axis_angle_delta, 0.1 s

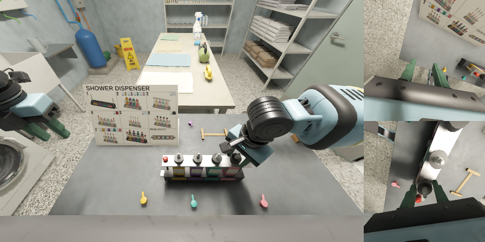R 366 -188 935, 1 -1 -100, 82 57 0, 41. L 381 358 1054, 1 -1 -100, 15 -99 1, 42. Base. Head 0 48. Camera 182 0 1334, 67 0 -74, 0 -100 0

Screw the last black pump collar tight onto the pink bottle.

right position: 0.1 0.0 0.0; rotation: 0.00 0.02 1.00 27.8
left position: 0.0 0.0 0.0
